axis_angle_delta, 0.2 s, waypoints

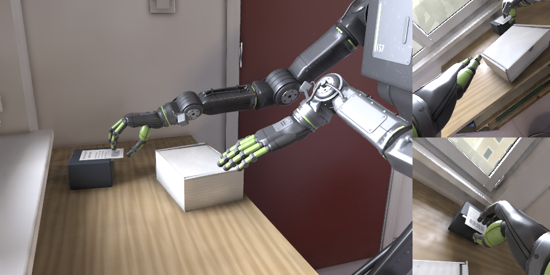R 749 -167 87, 53 5 -85, 84 6 53, 30, tips 15 24 125, 21 69 125, 4 70 126, -13 70 122, -28 72 109. L 405 82 112, 10 -16 -98, -100 -3 -9, 30, tips 56 -104 74, 26 -144 97, 5 -153 102, -18 -145 98, -39 -123 85. Base. Camera 614 893 458, -9 -95 -31, -100 9 -1

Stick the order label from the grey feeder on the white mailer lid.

right position: 1.0 0.0 -0.3; rotation: -0.29 -0.91 -0.30 0.1; gripper: 3.0; thumb: 0.0 0.0 0.0; index: 0.0 0.0 0.0; middle: 0.0 0.0 0.0; ring: 0.0 0.0 0.0; little: 0.0 0.0 0.0
left position: 0.0 0.0 0.0; gripper: 3.0; thumb: 0.0 0.0 0.0; index: 0.0 0.0 0.0; ring: 0.0 0.0 0.0; little: 0.0 0.0 0.1
base: 0.0 0.0 0.0
